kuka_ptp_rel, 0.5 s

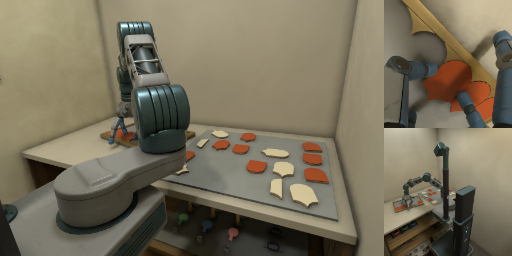R joints 24 -72 45 77 -6 52 -24, 527 325 33, 2 13 -99, 21 97 13, 51, tips 0 -35 157, 98 0 156, 0 35 157, -97 0 156. Torso joints 589. Base. Camera -201 -356 379, 84 43 -33, 44 -90 -5

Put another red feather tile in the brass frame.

PTP_REL {A1 -0.03, A2 0.03, A3 0.04, A4 -0.05, A5 0.00, A6 0.02, A7 0.00}
GRIP(61.2)
SET_thumb({thumb_x 0.0, thumb_y -10.4, thumb_z 2.0})
SET_middle({middle_x 0.0, middle_y 16.5, middle_z 4.2})
